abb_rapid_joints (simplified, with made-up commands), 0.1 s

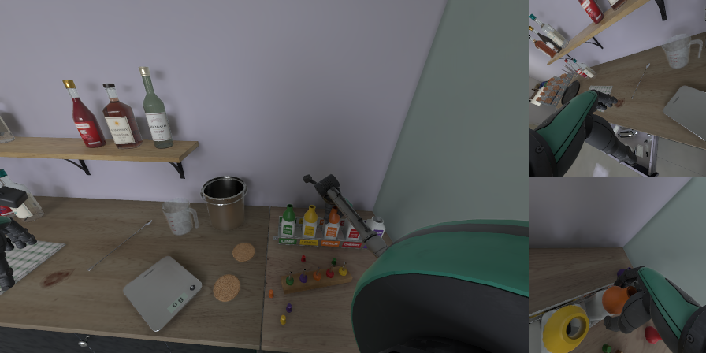R joints 9 40 15 84 1 -92 70, 391 -624 139, -1 0 -100, -2 -100 0, 60, tips 15 9 124, 24 84 125, 6 84 125, -10 40 62, -21 39 56. L joints 45 22 -18 97 23 -97 20, 572 207 321, 0 0 -100, -100 0 0, 96, tips 15 12 123, 21 -106 124, 4 -106 125, -13 -107 122, -28 -104 102. Torso joints 429. Base. Head -36 29. Camera 76 -53 655, 71 -51 -49, -58 -81 0
T_ROB_R: MoveAbsJ [8.6,40.2,15.0,84.2,0.9,-92.4,70.2], v10, fine, tool0;
T_ROB_R: g_MoveTo 59.9;
T_ROB_R: Set_thumb [15.4,9.0,124.3];
T_ROB_R: Set_index [23.9,83.9,125.2];
T_ROB_R: Set_middle [5.9,83.9,125.4];
T_ROB_R: Set_ring [-9.8,39.6,62.3];
T_ROB_R: Set_little [-21.3,39.0,55.6];
T_ROB_L: MoveAbsJ [44.9,22.0,-18.4,96.7,23.5,-96.8,19.7], v10, fine, tool0;
T_ROB_L: g_MoveTo 96.0;
T_ROB_L: Set_thumb [15.0,12.0,123.1];
T_ROB_L: Set_index [21.1,-105.7,124.2];
T_ROB_L: Set_middle [4.0,-106.2,125.3];
T_ROB_L: Set_ring [-12.6,-106.9,121.5];
T_ROB_L: Set_little [-28.1,-104.4,102.2];
Set_torso [428.8];
Set_base [0.0,0.0,0.0];
Set_head [-35.7,28.9];

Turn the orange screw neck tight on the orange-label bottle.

T_ROB_R: MoveAbsJ [-3.1,43.2,21.8,90.6,14.4,-78.1,49.8], v500, fine, tool0;
T_ROB_R: g_MoveTo 60.5;
T_ROB_R: Set_thumb [16.0,8.2,124.2];
T_ROB_R: Set_index [23.8,84.6,125.2];
T_ROB_R: Set_middle [6.6,84.0,125.4];
T_ROB_R: Set_ring [-9.8,39.3,63.9];
T_ROB_R: Set_little [-21.4,39.1,57.4];
